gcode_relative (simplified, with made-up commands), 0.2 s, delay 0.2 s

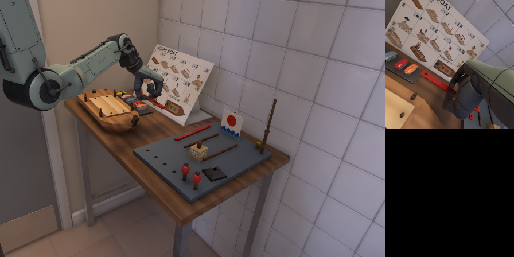R 480 344 959, 3 0 -100, 96 28 3, 3, tips 22 40 128, 24 69 130, 8 54 75, -13 52 67. Base. Camera 230 -644 1372, 38 80 -46, 92 -37 10

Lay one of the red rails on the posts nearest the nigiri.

G91 G1 X-23.6 Y40.3 Z9.3 A-0.3 B-0.2 C-0.5 S0.0
